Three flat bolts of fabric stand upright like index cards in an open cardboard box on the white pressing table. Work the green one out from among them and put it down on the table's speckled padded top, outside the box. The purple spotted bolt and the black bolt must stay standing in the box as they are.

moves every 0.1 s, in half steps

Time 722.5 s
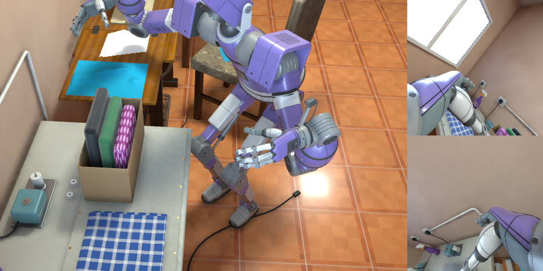C547 R415712573501535406403524508096t515488623i521606624m504606625r487607622e447756651 L535712446405520522526521594096t515512623i521394624m504394625r487393622e591777490

hold
L488500506493502495500
L471500514485506490500
L449498525474512482500
L431498537464516475500
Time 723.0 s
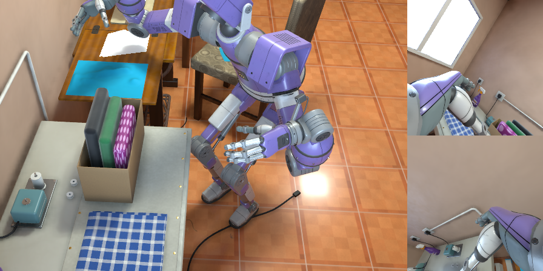C547 R415712573501535406403524508096t515488623i521606624m504606625r487607622e447756651 L527713450409532524534530589096t515512623i521394624m504394625r487393622e591775488

L419500543458518469500
L418500545457520468500e500454458
L419500543456520469500
L418500545456520469500
L415502546456518469500
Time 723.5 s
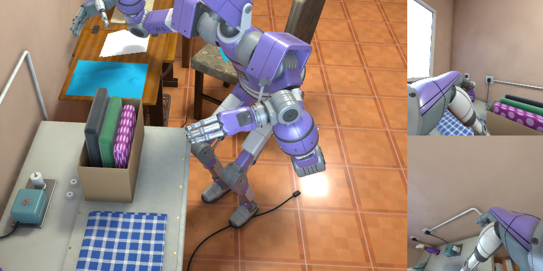C547 R415712573501535406403523508096t515488623i521606624m504606625r487607622e447756651 L507714461427566520560547565096t515512623i521394624m504394625r487393622e592763477

L415502546456518469500e474428450
L416504547457518470500e450432453
L415504548456520469500e428434457
L415506548457520470500e410442465
L414506547456520469500e393446475
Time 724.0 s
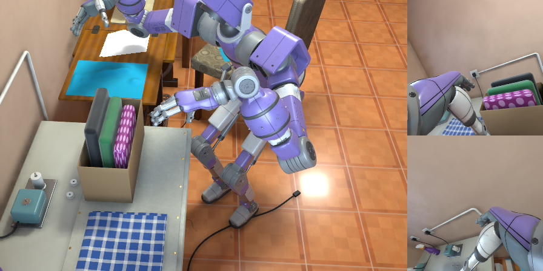C547 R415712573501535406403524508096t515488623i521606624m504606625r487607622e447756651 L486717472451587500582546534096t515512623i521394624m504394625r487393622e578745465

L414508547457518470500
L415508548457518470500
L416512551456520469500
L417514550456520469500
L425516545462518474500
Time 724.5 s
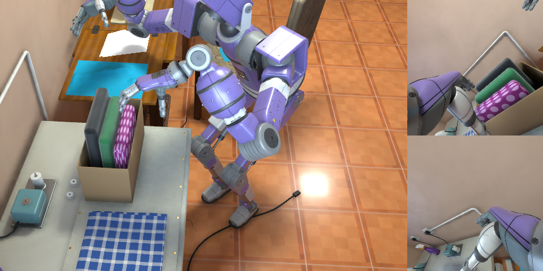C547 R415712573501535406403524508096t515488623i521606624m504606625r487607622e447756651 L465720483475592471596527504096t515512623i521394624m504394625r487393622e549732465

L435514538472512481500
L447514531482508490500
L458512525
L475508515
L488504506
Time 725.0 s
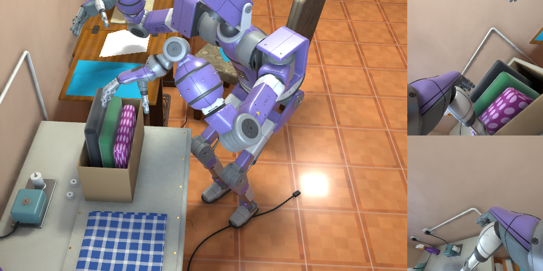C547 R415712573501535406403524508096t515488623i521606624m504606625r487607622e447756651 L454723489479590462598521496096t515512623i521394624m504394625r487393622e535728470

hold
hold
Lt503499500i500501500m500501500r500501500
Lt499490501m500504500r500505500
Lt497479502i500502500
Lt497466502i500505501
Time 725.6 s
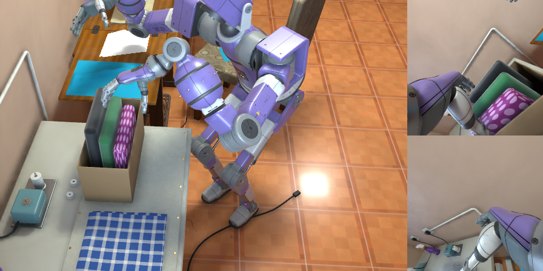C547 R415712573501535406403524508096t515488623i521606624m504606625r487607622e447756651 L454723489479590463598521496090t515501625i521396624m504397625r488397622e535728470

Lt499471501i500504501
Lt501476500
Lt502482498
hold
Lt501494499
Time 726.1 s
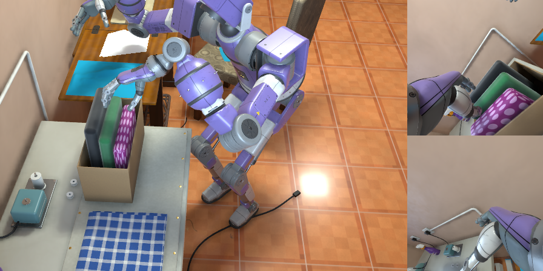C547 R415712573501535406403524508096t515488623i521606624m504606625r487607622e448756651 L454723489479590463598521496050t515464625i521400625m504398625r488398622e535728470

hold
hold
hold
L497516501499500497500
L494532501501498496500
L492538502501498496500
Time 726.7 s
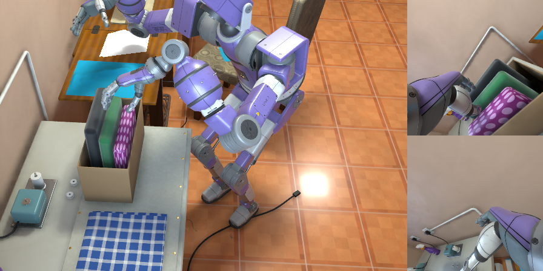C547 R415712573501535406403524508096t515488623i521606624m504606625r487607622e447756651 L453726489481591463598520497048t515462624i521400625m504398625r488398622e535730470

L490532500501500496500
L487522501
L482512502499500497500
L479506502499500497500
L480504501499500497500
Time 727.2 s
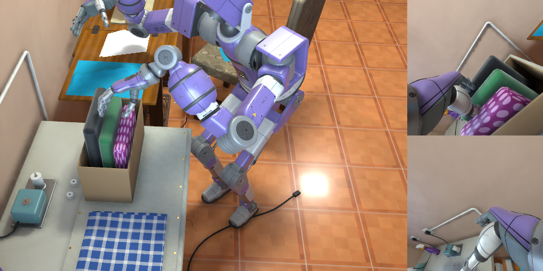C547 R415712573501535406403524508096t515488623i521606624m504606625r487607622e447756651 L449731490484591463599516497048t515462624i521400625m504398625r488398622e533732471

L488506499499500497500
L497510501499500497500
L504512501499500494500m500499500
L506512499500500490500m500498500
L503508499499500487500m501497500
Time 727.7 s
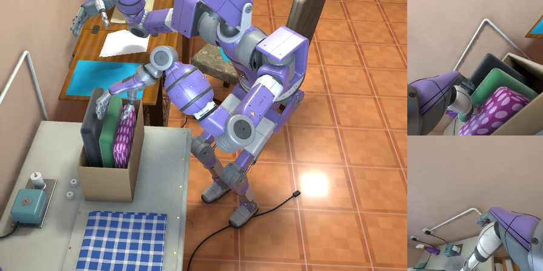C547 R415712573501535406403524508096t515488623i521606624m504606625r487607622e447756651 L449733490488592462599512497048t515462624i521400625m504398625r488398622e531731472

L503508499499500487500i500501500
L498510499501500488500i500502500m502499500
L496510499500500490500t500499499m503501500
L496508499500500493500t500498498m504503500
Lt500500499i500501501m504504500
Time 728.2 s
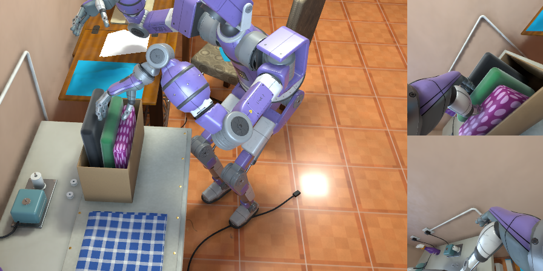C547 R415712573501535406403523508096t515488623i521606624m504606625r487607622e448756651 L449734490493592462600506497047t515461623i521401625m504397625r488398622e529730473

Lt501498498i500502501
Lt501498499i500500501m501502501
Lt501495498i500499499m499499501
Lt503484495m498499501
Li501498499m498514500
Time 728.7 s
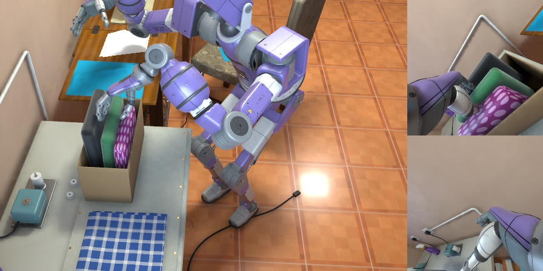C547 R415712573501535406403524508096t515488623i521606624m504606625r487607622e448756651 L449734490494592462600505497039t517454621i521401626m505400626r488398622e529730473

Lt503486495
Lt504482491
Lt504481491i501499500
Lt504481490
Li500501500
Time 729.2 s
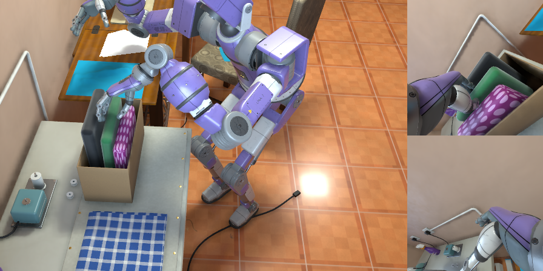C547 R415712573501535406403524508096t515488623i521606624m504606625r487607622e447756651 L449735490495592462600504497031t518446619i522397625m504403626r488398622e529730473

Lt503486492m500512500
hold
hold
L497494501t500502499
L497484501t499506501i500499500
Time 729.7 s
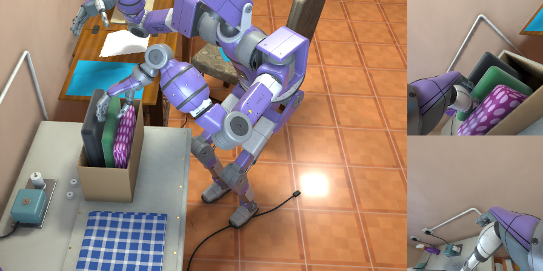C547 R415712573501535406403524508096t515488623i521606624m504606625r487607622e447756651 L449734490495592462600504497029t519446619i521399625m504404626r488398622e529729473

L494464501t497508501i500499499
L494444501t496502499
L497416501t497494496
L500398500501500503500t499490496e483430510
L504388501499500504500e486424513
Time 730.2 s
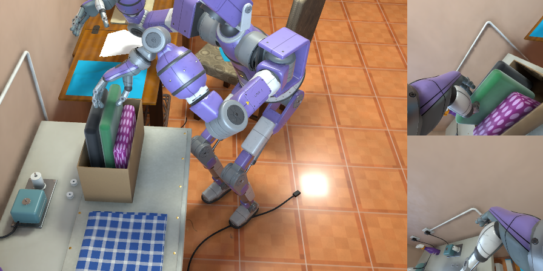C547 R415712573501535406403524508096t515488623i521606624m504606625r487607622e447756651 L448718490495592462600504497035t516454620i522398624m504409626r488398622e525718475

L509392501499500504500t501492497e490428515
L513392502500500507500t501494498m500507500e504424508
L517398500500500510500e519426504
L518404498500500510500e517434507
L518412498500500507500m501507499
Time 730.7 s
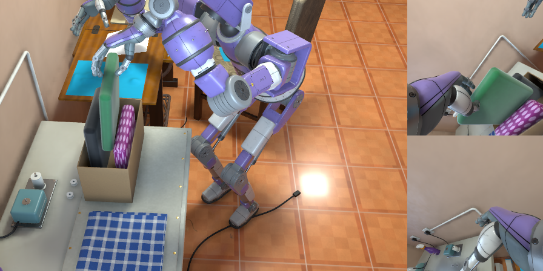C547 R415712573501535406403524508096t515488623i521606624m504606625r487607622e447756651 L451691490489592463599511497034t518453620i522398624m504409627r488398622e526700478

L512428501498500506500t499494497
L509444501499500504500
L504470501
hold
hold
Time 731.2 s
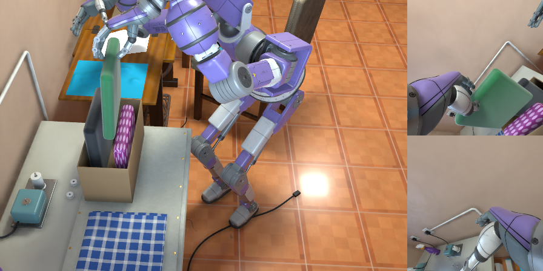C547 R415712573501535406403524508096t515488623i521606624m504606625r487607622e447756651 L453680490487592462599513497034t518452620i522398624m504409626r488398622e526692481

L530496499e527490485
L560494498500502500500e555486470
L587498494501504498500e573490461
L594512494501504496500e585496459
L586540496502504494500e586512457
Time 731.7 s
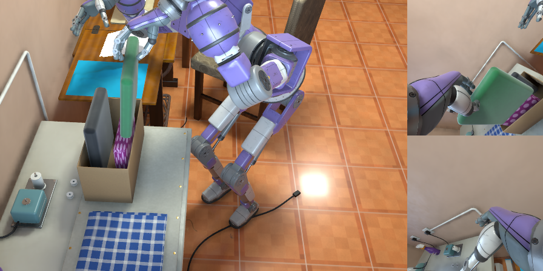C547 R415712573501535406403524508096t515488623i521606624m504606625r487607622e447756651 L468681489487592462599512495034t518452620i522398624m504409626r487398622e540690473

L573564497502504494500
L554582496503504495500
L537594496502504497500
L521600498502504497500
L513602499501504496500
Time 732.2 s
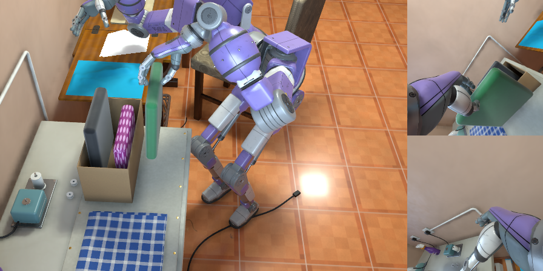C547 R415712573501535406403524508096t515488623i521606624m504606625r487607622e447756651 L481702488489593464599508491034t518452620i522398624m504409626r487398622e555704464

L506600499
L500598500e530554489
L500592500501500498500e527548492
L500574500e519538496
L499558502e514532497
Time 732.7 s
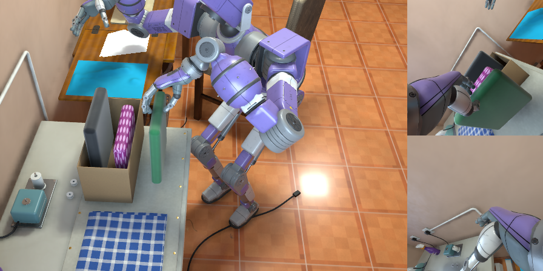C547 R415712573501535406403524508096t515488623i521606624m504606625r487607622e447756651 L482726488491593464599506490034t518452620i521398624m504409626r487398622e562718462

L499544502e510524500
L500532500e510518500
L500522500
L499514502
L500510500
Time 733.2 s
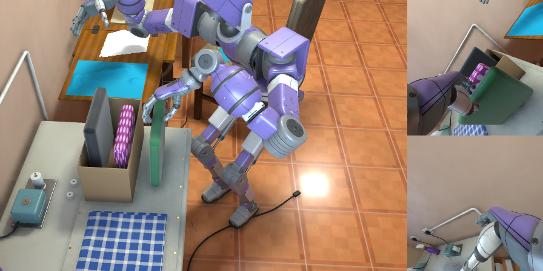C547 R415712573501535406403524508096t515488623i521606624m504606625r487607622e447756651 L482734488490593464599507490034t518452620i521398624m504408626r487398622e564722461

hold
hold
hold
Lt498518503i499504502m500487500r500496500
Lt499517502m500485499
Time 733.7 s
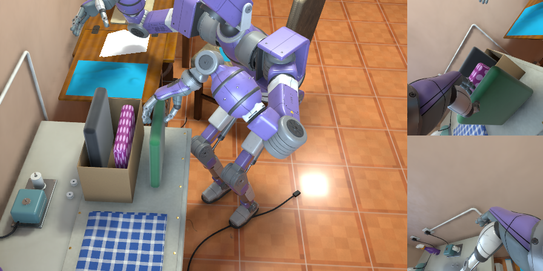C547 R415712573501535406403524508096t515488623i521606624m504606625r487607622e447756651 L482735488490593464599507490043t517459621i521399625m504402627r487396622e565723461

Lt500518501i500501500m500485498r500496500
L500502500t499513502i500495499m500492499
Lt499505502i500496499m500499501
Lt499500501i500499500m500502501
Li500501500m500503500
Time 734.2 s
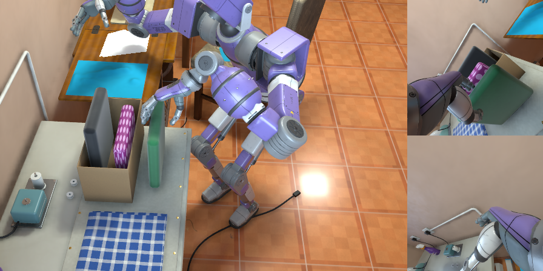C547 R415712573501535406403524508096t515488623i521606624m504606625r487607622e447756651 L482736488490593464599506490062t516472623i521397625m504393626r487393622e565723461

Li500501500m500502500
Li500501500
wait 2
L500482500
L503462499502500501500
L508438498504500505500
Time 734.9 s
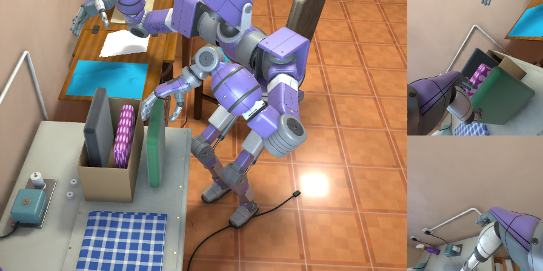C547 R415712573501535406403524508096t515488623i521606624m504606625r487607622e447756651 L482731488490593465599507490060t516471623i521398625m504394626r487393622e564721461

L516420494504500508500t500500501
L526414487503500509500t499501501
L536420483503500509500t499501501
L552426478503500509500
L561438474503500507500
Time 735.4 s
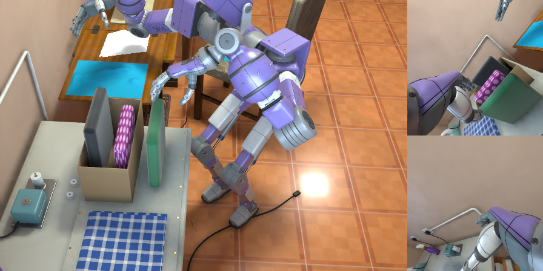C547 R415712573501535406403524508096t515488623i521606624m504606625r487607622e447756651 L492710484482593468598516490061t515472624i521398625m504394626r487393622e570714461

L563454473503500507500e563488504
L552470478503500507500m500499499e560498505
L532484486e537502503
Le516498501
hold
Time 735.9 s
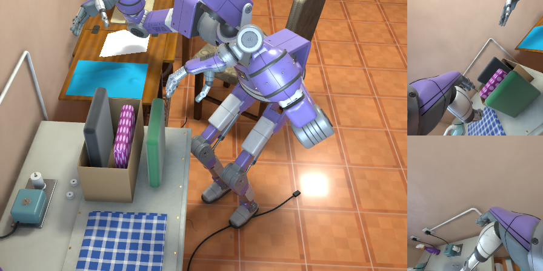C547 R415712573501535406403524508096t515488623i521606624m504606625r487607622e447756651 L500704480478593469598519490062t515472624i521398625m504393625r487393622e581713462

hold
hold
hold
hold
hold
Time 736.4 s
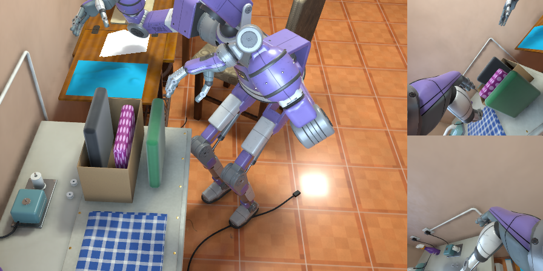C547 R415712573501535406403524508096t515488623i521606624m504606625r487607622e447756651 L500704480479593469598519491062t515472624i521398625m504393625r487393622e581713462

hold
hold
hold
hold
hold
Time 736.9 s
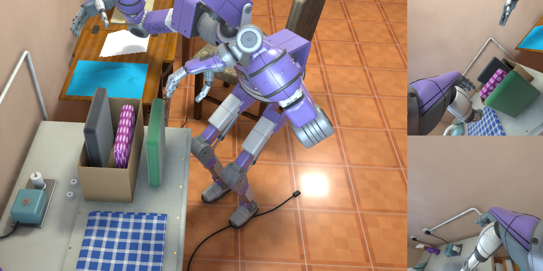C547 R415712573501535406403524508096t515488623i521606624m504606625r487607622e447756651 L500704480479593469598519491062t515472624i521398625m504393625r487393622e581713462

done
